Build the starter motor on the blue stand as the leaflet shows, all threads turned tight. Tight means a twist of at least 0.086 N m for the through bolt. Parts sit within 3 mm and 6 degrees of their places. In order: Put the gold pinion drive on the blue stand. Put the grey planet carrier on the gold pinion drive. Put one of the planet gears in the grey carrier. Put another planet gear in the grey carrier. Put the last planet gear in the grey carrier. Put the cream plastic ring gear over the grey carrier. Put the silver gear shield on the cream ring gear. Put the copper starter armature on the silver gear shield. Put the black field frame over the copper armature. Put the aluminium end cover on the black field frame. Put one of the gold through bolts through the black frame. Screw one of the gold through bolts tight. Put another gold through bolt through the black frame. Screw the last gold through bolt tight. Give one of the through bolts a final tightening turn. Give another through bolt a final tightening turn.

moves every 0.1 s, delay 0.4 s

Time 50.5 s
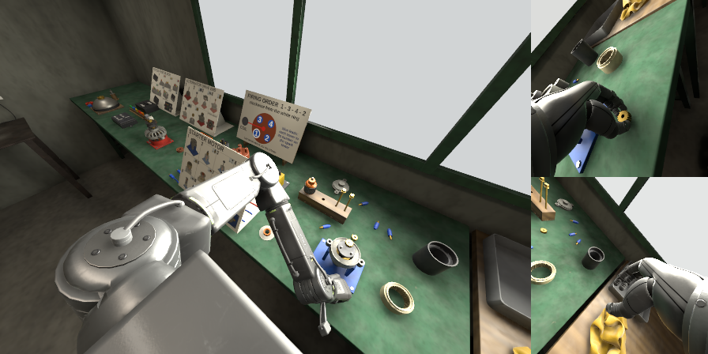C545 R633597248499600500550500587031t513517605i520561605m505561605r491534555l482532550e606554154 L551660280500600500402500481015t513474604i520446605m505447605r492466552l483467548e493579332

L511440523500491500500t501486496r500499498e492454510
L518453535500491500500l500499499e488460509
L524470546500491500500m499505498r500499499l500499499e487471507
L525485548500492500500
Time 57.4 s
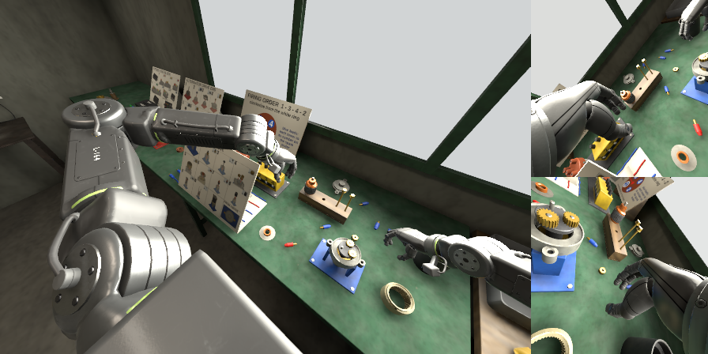C545 R599638309500600498474501596033t512517604i520562605m505562605r491534555l482532550e617556221 L512595348501600500419501441025t513479604i520442605m505442605r492466556l482467550e419545329

R487514520501492500500 L482489515
R494507509
R498502502
hold
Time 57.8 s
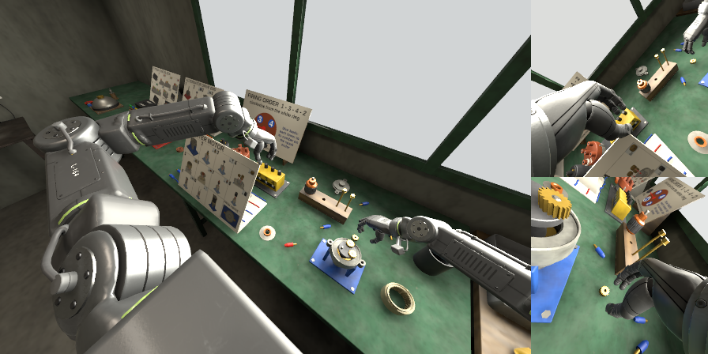C545 R590649326500600499453501588033t512517604i520562605m505562605r491534555l482532550e607573238 L499588360501600500422501437025t513479604i520442605m505442605r492466556l482467550e410551321

hold
hold
hold
hold
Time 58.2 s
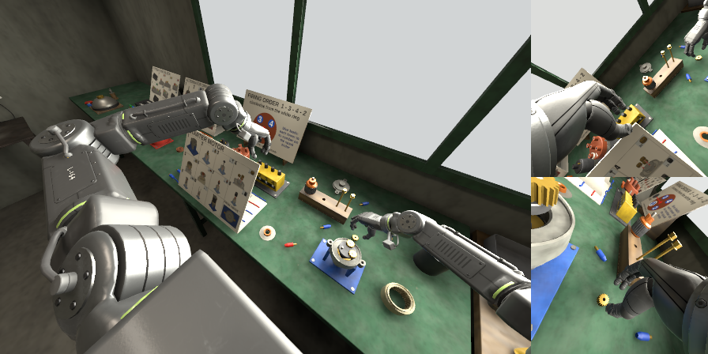C545 R587652330500600499449500586033t512517604i520562605m505562605r491534555l482532550e601578243 L495586363500600500424500436025t513479604i520442605m505442605r492466556l482467550e408552320

L500499498
R501499498 L501499497
L502499497
hold
L501499498
R500500498
hold
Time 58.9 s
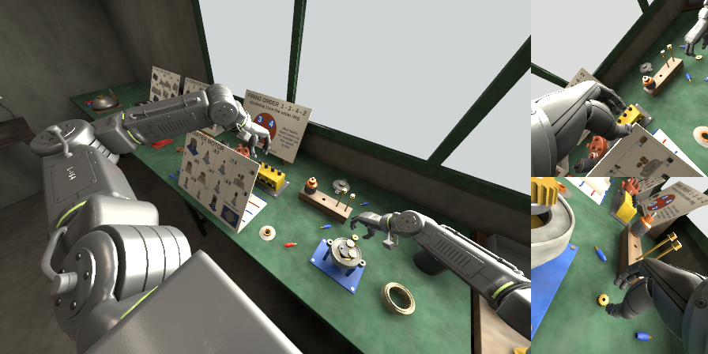C545 R587652330500600500449500586033t512517604i520562605m505562605r491534555l482532550e601578243 L495586363500600500424500435025t513479604i520442605m505442605r492466556l482467550e408552320

hold
R499509497
R499519496e492511503
R499526496e488516505
R499526497
R499518498
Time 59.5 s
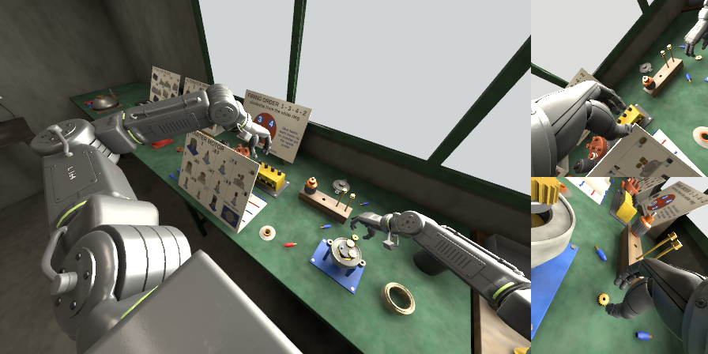C545 R588652330500600500449500586033t512517604i520562605m505562605r491534555l482532550e601578243 L496586363500600500424500435025t513479604i520442605m505442605r492466556l482467550e408552320

hold
hold
R500500498
hold
